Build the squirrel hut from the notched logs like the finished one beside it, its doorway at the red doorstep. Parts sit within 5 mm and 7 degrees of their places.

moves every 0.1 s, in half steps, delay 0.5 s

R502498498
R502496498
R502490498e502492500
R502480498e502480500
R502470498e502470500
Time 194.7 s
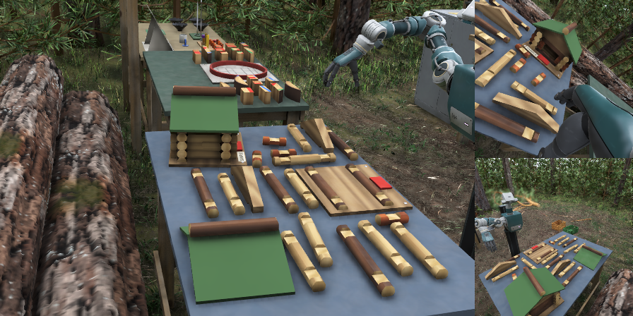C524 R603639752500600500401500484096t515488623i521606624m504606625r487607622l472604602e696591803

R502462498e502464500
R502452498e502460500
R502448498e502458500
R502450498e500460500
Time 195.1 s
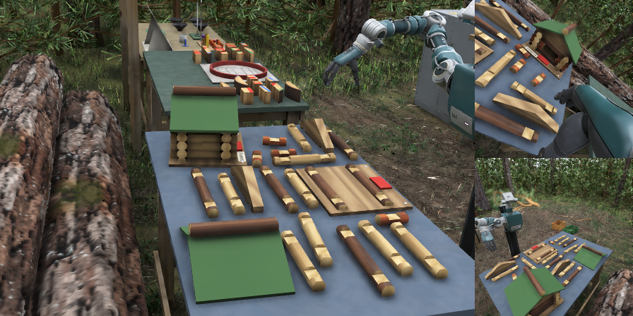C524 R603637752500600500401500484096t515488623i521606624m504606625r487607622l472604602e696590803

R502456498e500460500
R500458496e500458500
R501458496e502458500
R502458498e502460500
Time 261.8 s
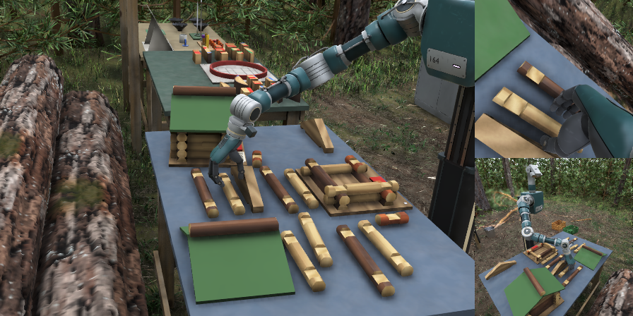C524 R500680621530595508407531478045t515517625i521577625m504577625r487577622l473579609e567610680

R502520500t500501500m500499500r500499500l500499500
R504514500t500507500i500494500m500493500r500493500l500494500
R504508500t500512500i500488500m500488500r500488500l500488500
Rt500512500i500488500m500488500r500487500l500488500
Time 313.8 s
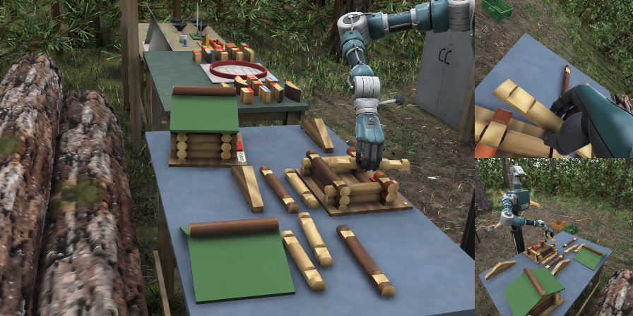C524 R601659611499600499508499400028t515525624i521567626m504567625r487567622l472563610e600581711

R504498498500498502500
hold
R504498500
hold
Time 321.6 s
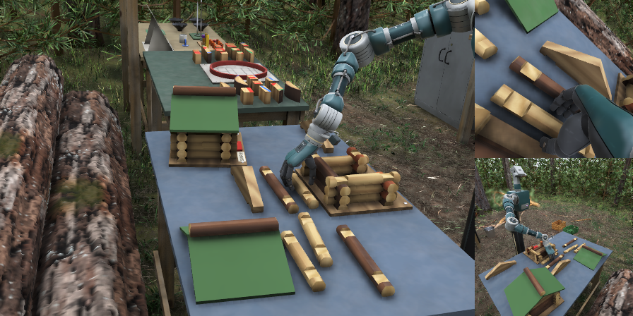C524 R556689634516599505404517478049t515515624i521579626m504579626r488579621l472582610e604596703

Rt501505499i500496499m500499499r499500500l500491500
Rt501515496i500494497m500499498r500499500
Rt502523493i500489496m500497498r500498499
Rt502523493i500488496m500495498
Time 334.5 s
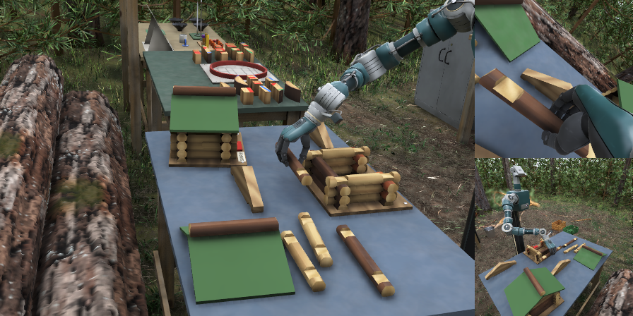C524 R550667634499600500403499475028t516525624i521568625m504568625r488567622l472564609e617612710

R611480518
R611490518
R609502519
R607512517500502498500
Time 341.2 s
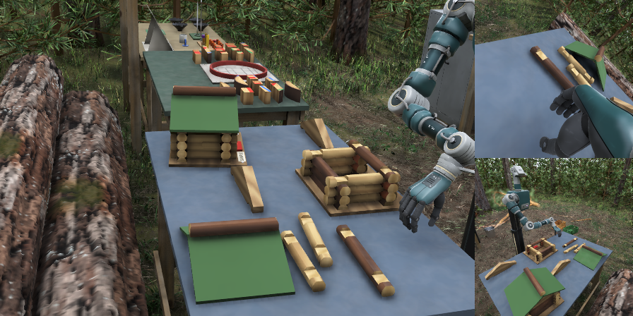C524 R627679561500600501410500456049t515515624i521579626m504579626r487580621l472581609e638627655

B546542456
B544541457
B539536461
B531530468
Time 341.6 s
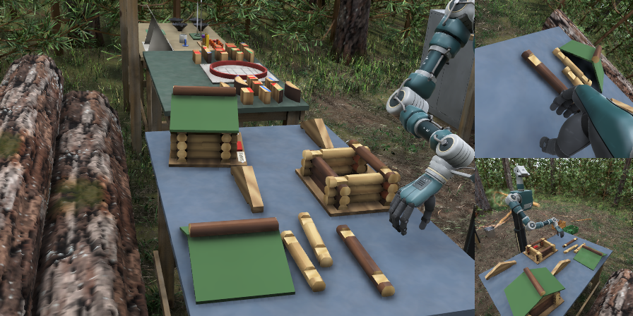C524 R617679555499600501407500462049t515515624i521579626m504579626r487580621l472581609e634627648

B523521477
B512511488
hold
hold
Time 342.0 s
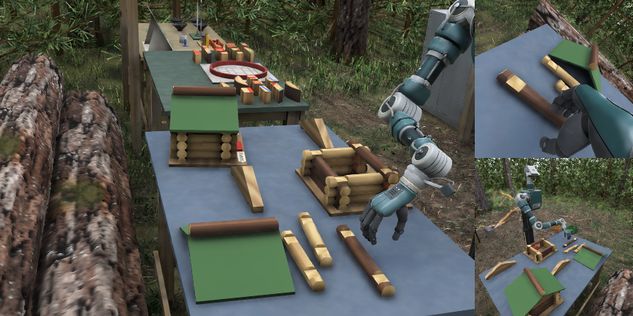C524 R595679542500600501403500474049t515515624i521579626m504579626r487580621l472581609e625627634

hold
hold
hold
hold
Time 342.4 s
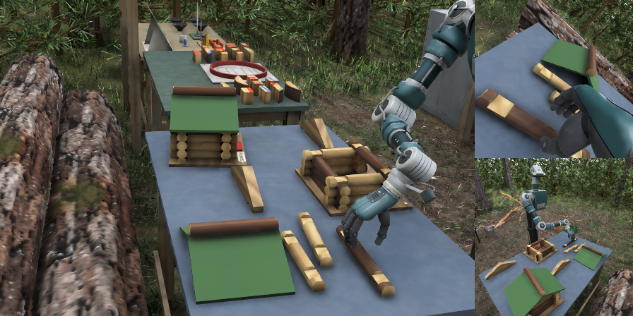C524 R585679538500600501402500480049t515515624i521579626m504579626r487580621l472581609e619627627

hold
hold
hold
hold
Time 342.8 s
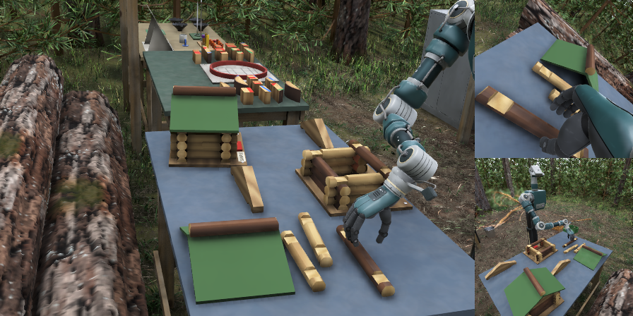C524 R586679540500600501402500480049t515515624i521579626m504579626r487580621l472581609e619627627

R502510500
R502522502e494496501
R502532502e488492501
R500536502e492494499
R502538502e494492497
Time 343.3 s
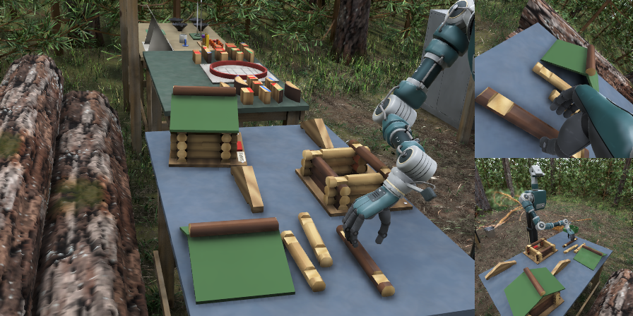C524 R586679539500600501402500480049t515515624i521579626m504579626r487580621l472581609e619627627

R504532500e489488495
R502526500e487488494
R502520500t500503500i500497500m500496500r500497500l500496500e491492495
R502512500t500509500i500491500m500491500r500492500l500491500
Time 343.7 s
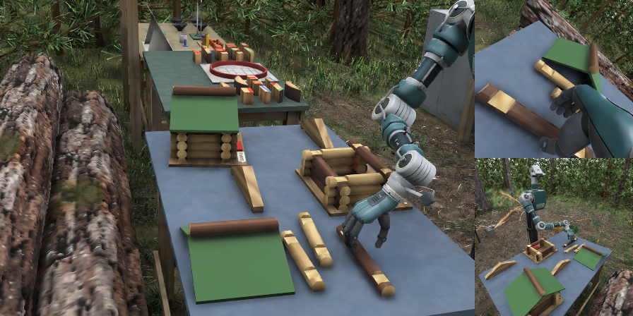C524 R586683539500600501402500480049t515515624i521579626m504579626r487580621l472581609e618626627

R502506500t500512500i500488500m500487500r500488500l500487500
Rt500511500i500487500m500487500r500488500l500487500
Rt500511500i500494500m500494500r500489500l500495500
Rt500504499i500498499m500499499r501500500l500496500
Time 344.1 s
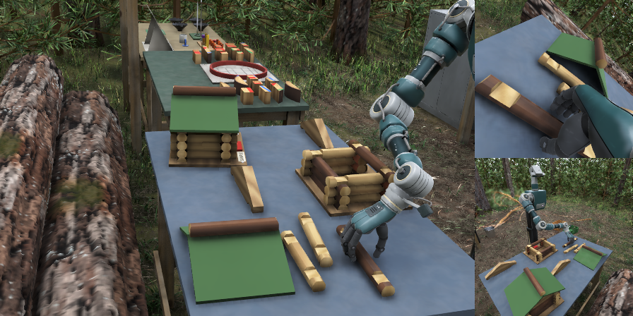C524 R586690540500600501402500480049t515515624i521579626m504579626r487580621l472581609e617624626

Rt501514496i500496498m501498498r500499500
Rt502521493i500491497m501495497r500497499
R502500500t502522493i499489497r500497499
R502496500t501522494i499487497m500492498r500496499l500498500
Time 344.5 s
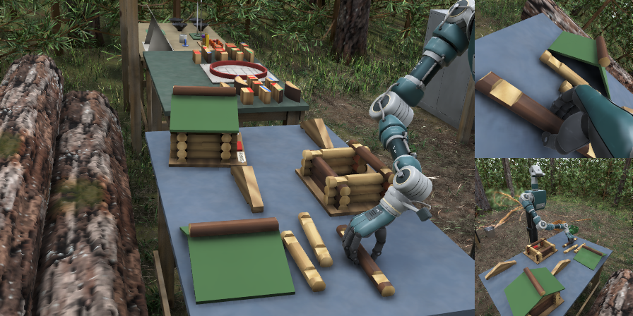C524 R586692540500600501402500480030t515523625i521568626m504568626r487569622l472568609e616624625

R502478502
R501456506t500521494
R500434518
R500422532e469484542
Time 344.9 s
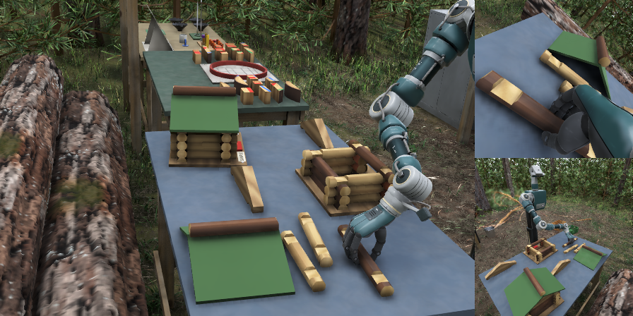C524 R586692540500600501402500480029t515525624i521568625m504568626r487568622l472565609e616624625

R496418551e463482557
R494422565e466482569
R494430577e472482578
R492436584500498500500
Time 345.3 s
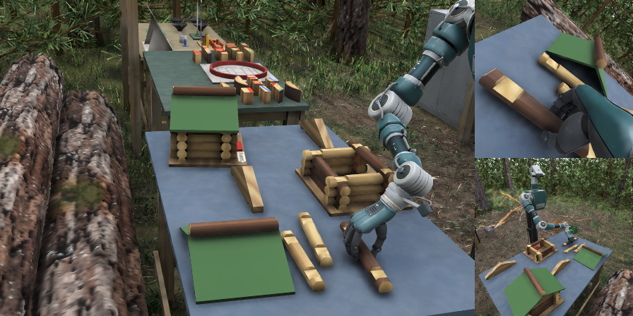C524 R586688540500600501402500480028t516525624i521568626m504567626r487567622l472563609e615623627

R493444588
R491450592
R492456594e491472592
R492460596t499521494r501497499e496466595
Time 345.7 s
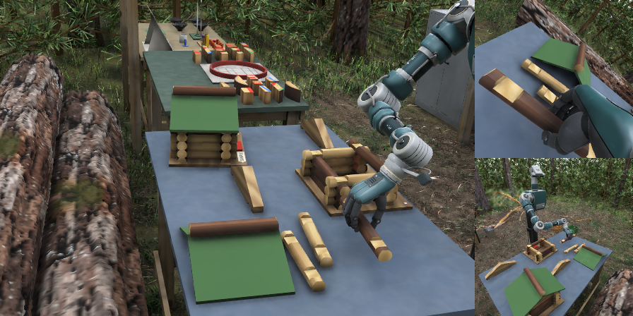C524 R585672550499600501402500480028t516525624i521568626m504567626r487567622l472563609e608620638

R492462596e502464596
R492468596502498500500e510464599
R492470598e517458601
R492474600e525452604
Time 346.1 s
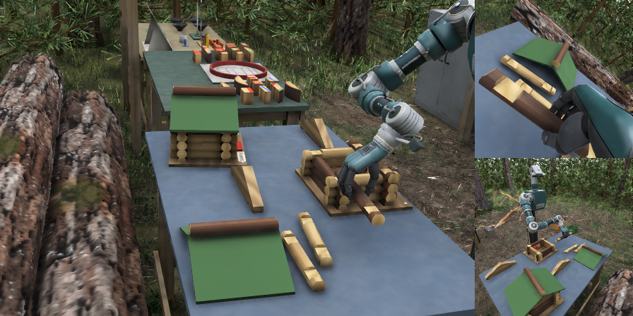C524 R583659568499600500402499479028t516525624i521568626m504567626r487567622l472563609e605617657

R492476600e533446603
R492480600
R490482598500498500500
R492486596
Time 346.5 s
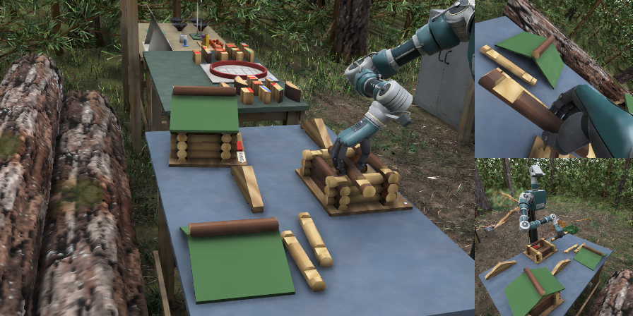C524 R581652589499600500402499479028t516525624i521568626m504567626r488567622l472563609e605609678

R493490588t498521494
R493494575
R495500559
R497504543
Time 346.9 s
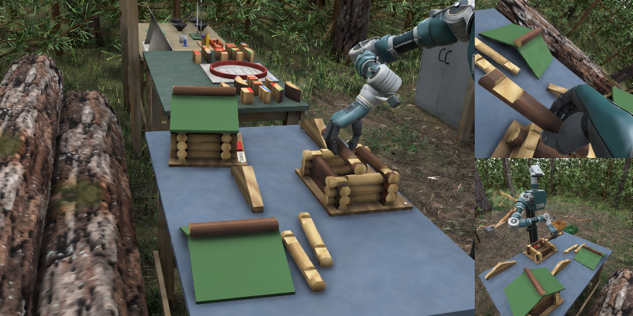C524 R578647611499600501402499478028t516525624i521568626m504567626r488567622l472563609e612599699

R501504522
hold
hold
R502498498
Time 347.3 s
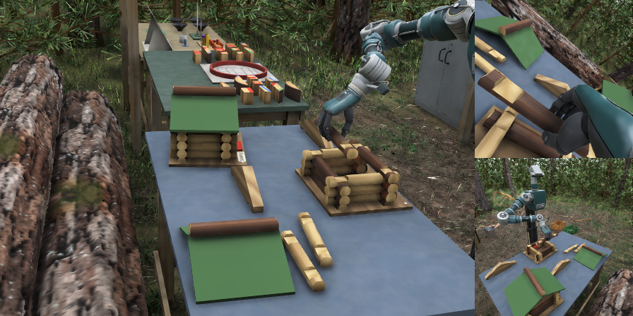C524 R576645630499600500403499477028t515525624i521567626m504567626r488567622l472563609e623586715

hold
hold
R502504498
R502516498e500510502
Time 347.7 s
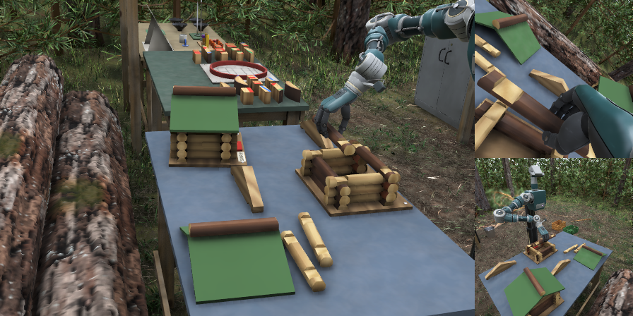C524 R576645636499600501403499477028t515525624i521567626m504567626r488567622l472563609e627581719

R504534498e500524502
R504544500e502534502
R504540500e502536502
R502538498e502538504
R502528498e502534504
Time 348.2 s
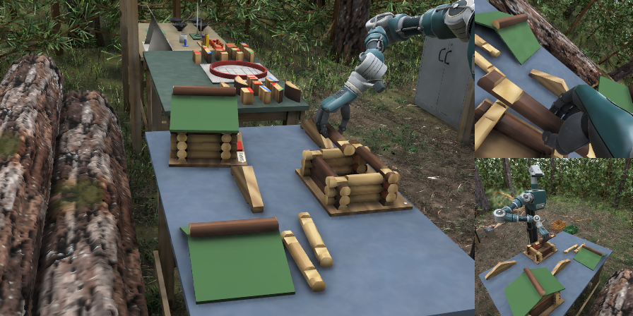C524 R576646636499600501403499477028t515525624i521567626m504567626r488567622l472563609e627582719

R502514498e502520504
hold
hold
hold
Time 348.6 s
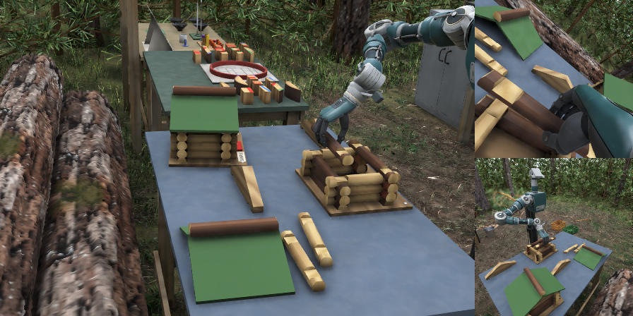C524 R576654636499600501403499477028t515525624i521567626m504567626r488567622l472563609e627588719

hold
R502512498500496500500
R502526498502494500500
R502538500502494500500
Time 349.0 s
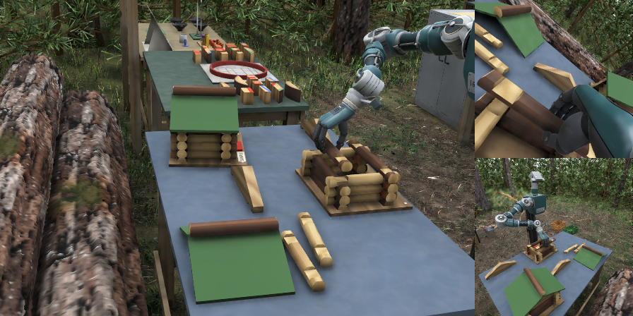C524 R576658636499600501403499477028t515525624i521567626m504567626r488567622l472563609e627594719

R502540498502496502500
R504534500
R504524498
R502514498
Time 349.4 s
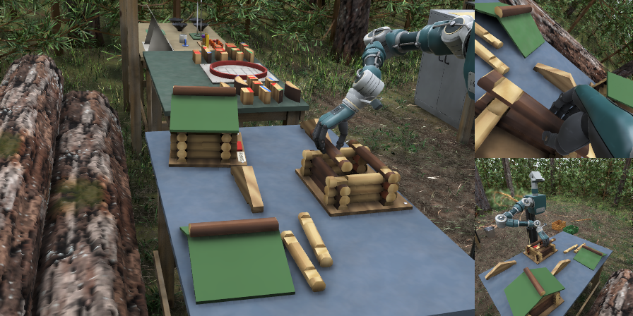C524 R576659636499600501403499476028t515525624i521567626m504567626r488567622l472563609e627594719

R502510498
R502508500
R502506500t499516496i500491498m500494498r500498499
Rt499505499i500497499m500498499r500499500
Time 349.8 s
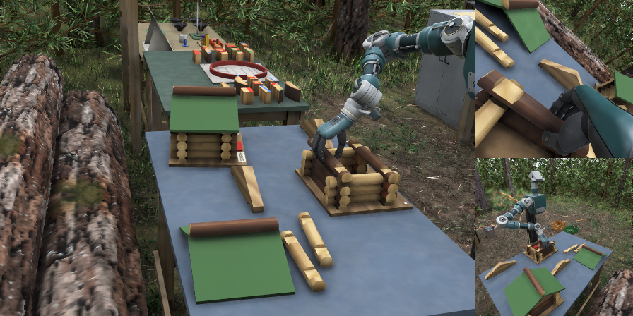C524 R576667636499600502404500473028t515525624i521567626m504567626r488567622l472563609e627597718

Rt500499500i500501500m500501500r500501500l500501500
Rt500499500i500502500m500502500l500502500
Rt500499500i500502500m500502500r500502500l500503500
Rt500498500i500502500m500503500r500503500l500503500
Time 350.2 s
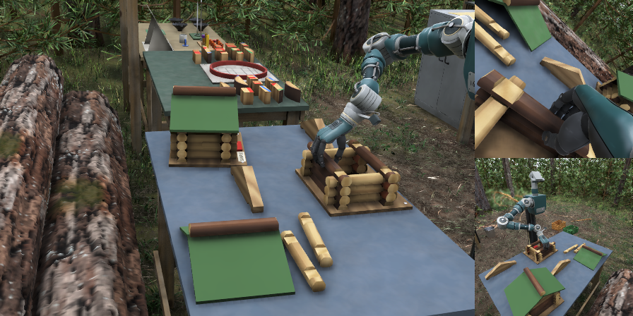C524 R576670636499600502404499473028t515525624i521567626m504567626r488567622l472563609e627598717

Rt500495500i500506500m500507500r500506500l500507500
Rt500492500i500509500m500509500r500509500l500513500
Rt500494500l500513500
R504496498t500497500m501503499l500509500
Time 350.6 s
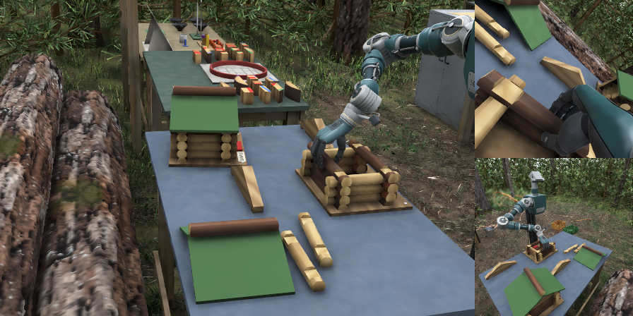C524 R576670636499600502404499473032t515522624i521569626m503569626r488569622l472564609e627599717

hold
hold
hold
hold
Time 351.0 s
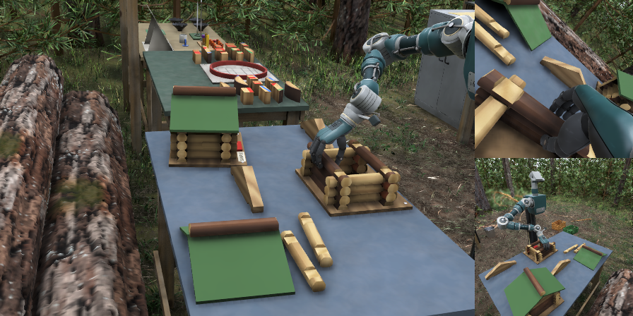C524 R576670636499600502404499473045t515517624i521576626m503577626r488576622l472575609e627599717

Re508508503
R502498498e517520504
Ri500499500e522528501
Re526530501
Re528532499
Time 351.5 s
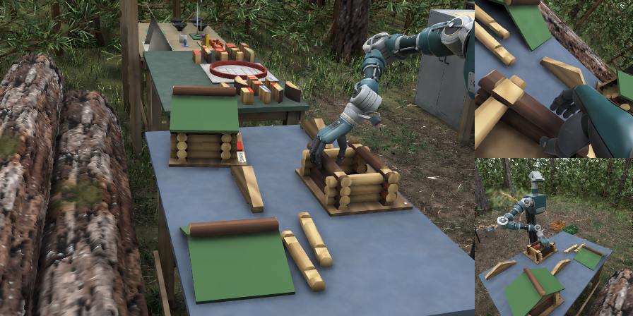C524 R576670636499600502404499473049t515515624i521579626m504578625r488579622l472580609e627598717

R502500498e528532499
Re530536496
Re532538494
Re535542492
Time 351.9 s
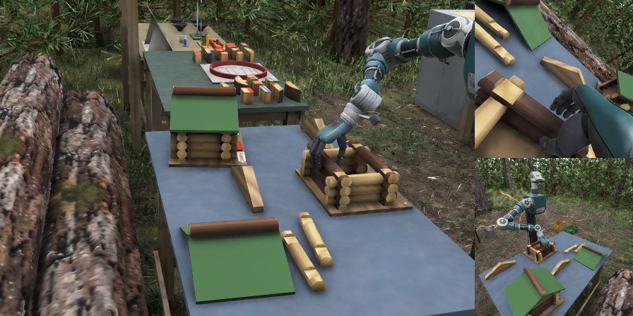C524 R576670636499600502404500473049t515515624i521579626m504578625r488579622l472580609e629602717

Re535540490
Re525526493
hold
hold
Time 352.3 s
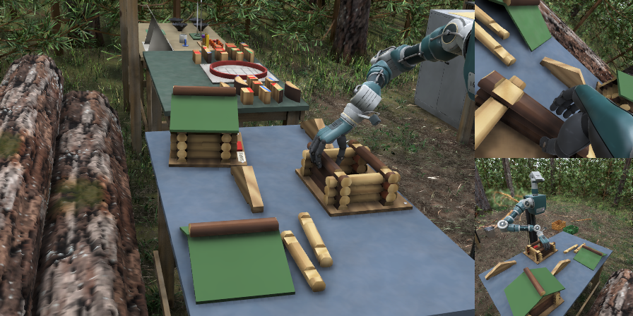C524 R576670636499600502404500473048t515515624i521578626m504578625r488579622l472580609e635610716

R502496500t500501500i500499500r500499500
R502476500t500503500i500498500r500498500l500498500
R501454494t501509499i500495499m500498500
R497438472t500502500i500498500m500499500
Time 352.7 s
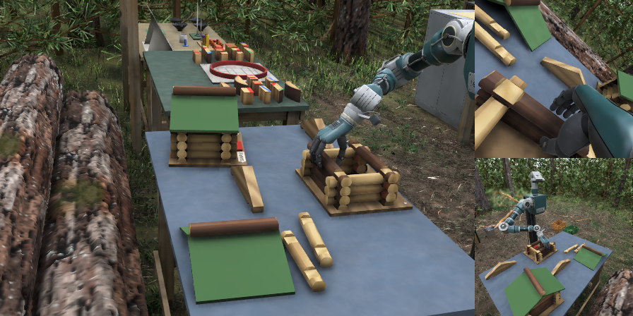C524 R576670636499600502404500473048t515515624i521578626m504578625r488579622l472580609e641618714

R491436447500502500500t500508499i500495499m500497500
R484446419500504500500t500497500i500501500m500499500
R480462402500504500500
R479478394500506500500
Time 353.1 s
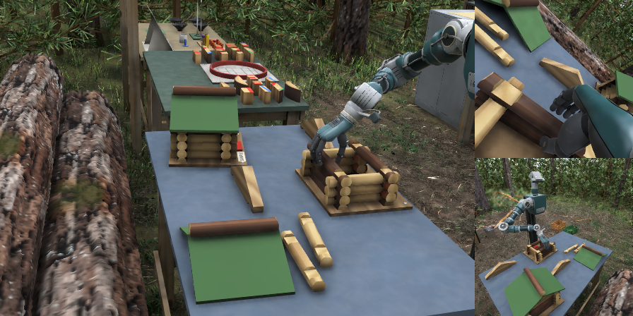C524 R576667636499600502404500473046t515517624i521577626m504578625r488577622l472580609e641617714

R478490392500506500500
R478500390500506500500
R478506392498506500500e454524393
R478514392498506500500e463516398
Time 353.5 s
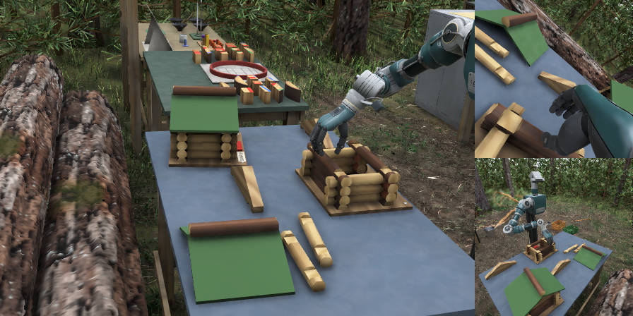C524 R573655624499600502403500475039t515521624i521573625m504576625r488577622l472579609e633623705

R477522394500506500500e471512401
R479532396500506500500e482510404
R479542400498506502500e489510411
R480554408498506502500
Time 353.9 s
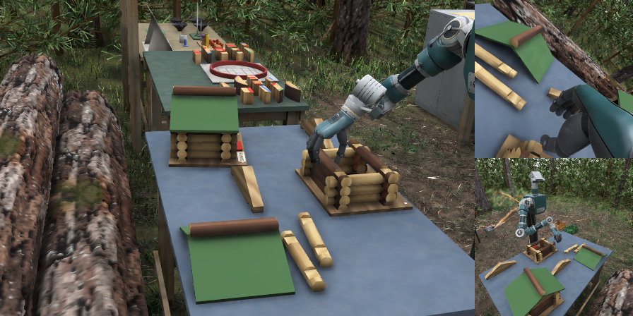C524 R568654601500600502402500479043t515518624i521575625m504576625r488577622l472579609e620634681

R484562417498504500500
R488568437
R493570457498502500500
R497564476
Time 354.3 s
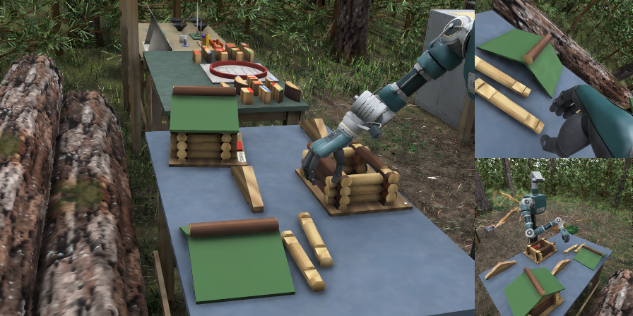C524 R563660578501600502401501484043t515518624i521575625m504576625r488577622l472579609e614637659

R500552488
R501530496
hold
hold
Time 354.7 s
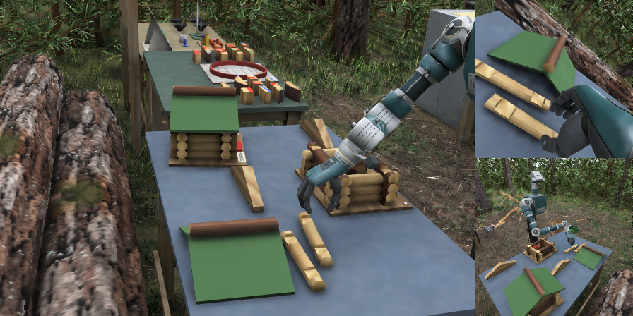C524 R559673563501600501401501486043t515518624i521575625m504576625r488577622l472579609e614639643

hold
hold
R500516500500502502500
R498534500
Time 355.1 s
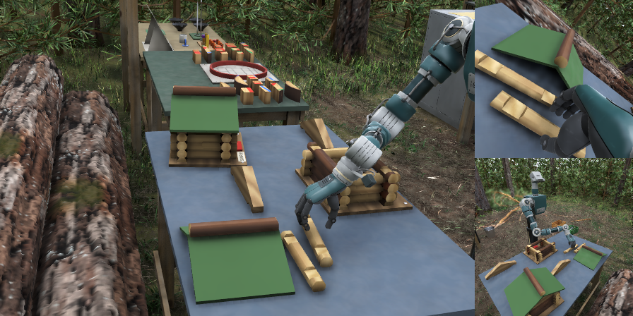C524 R559682560501600500401501487043t515518624i521575625m504576625r488577622l472579609e617640640

R500538500e504500498
R502532500e500498498
R502526500
R502520500t500502500i500498500m500498500r500497500l500497500
R502512500t500508500i500492500m500492500r500491500l500492500
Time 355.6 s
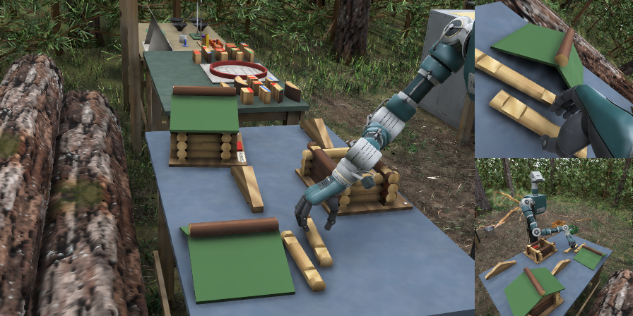C524 R558684561500600500401500488043t515518624i521575625m504576625r488577622l472579609e617641640

R502506498t500511500i500489500m500488500r500488500l500488500
R502502498t500511500i500488500m500488500r500488500l500488500
Rt500499500i501500500m500501500r500499500l500495500
Rt500509498i500499499m500501499r500498499
